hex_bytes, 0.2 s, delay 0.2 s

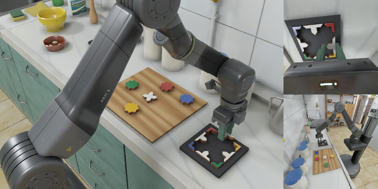R 250 723 680, 0 100 0, 74 0 67, 27. Base. Camera 773, -1 63 77, 100 2 0

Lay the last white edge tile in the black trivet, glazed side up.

80D7FA800800800800FFF800800800
